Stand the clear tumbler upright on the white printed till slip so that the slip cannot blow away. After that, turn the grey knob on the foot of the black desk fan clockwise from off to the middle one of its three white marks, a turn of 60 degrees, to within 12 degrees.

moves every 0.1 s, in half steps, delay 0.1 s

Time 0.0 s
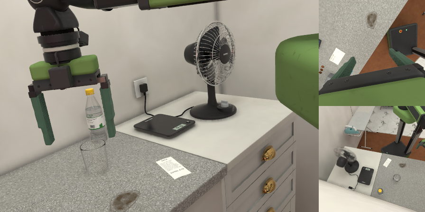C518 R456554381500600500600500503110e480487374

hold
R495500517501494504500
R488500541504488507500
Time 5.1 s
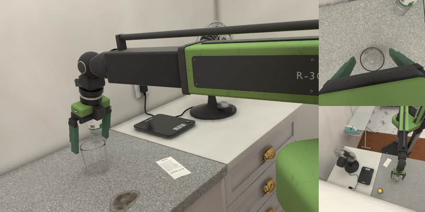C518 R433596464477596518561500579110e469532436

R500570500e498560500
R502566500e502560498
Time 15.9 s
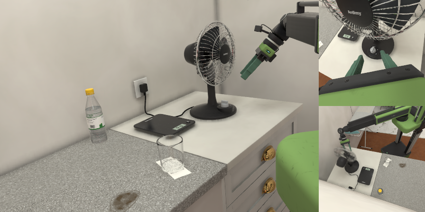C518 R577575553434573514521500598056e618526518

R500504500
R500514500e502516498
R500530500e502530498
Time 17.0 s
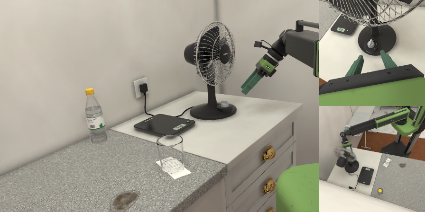C518 R577593553435574514522500598056e617544519

R500562500e502560498
R500554500e505560497
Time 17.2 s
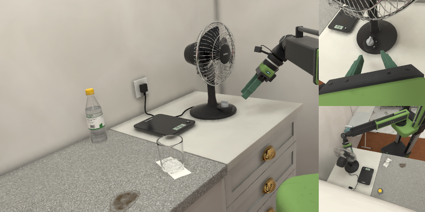C518 R577598553435574514522500598056e617549519

R500542500e505548497
hold
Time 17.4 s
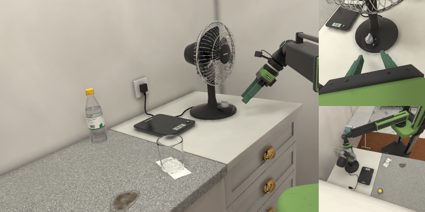C518 R577602553434574514522500598056e618554518

hold
hold
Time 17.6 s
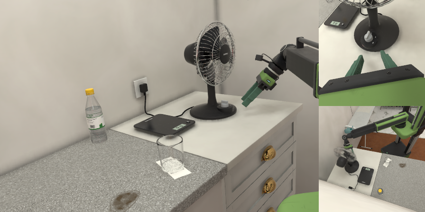C518 R577604553433573515522500598056e618555518

hold
R478498504502500500494
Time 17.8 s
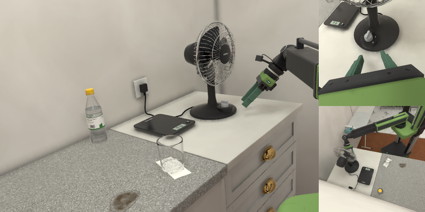C518 R577604553433573515522500598056e618555518

R453498509
R420498516502500502500
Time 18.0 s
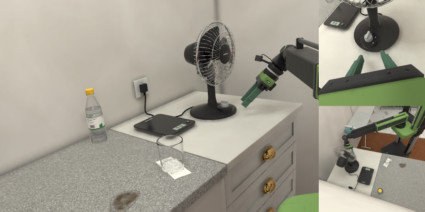C518 R574604553433573515522500598050e616555519

R402498520
R406498519
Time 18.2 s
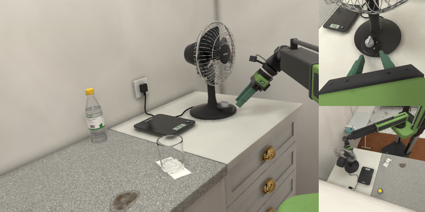C518 R567604555433573515522499598050e609555520

R420498516
R445498511
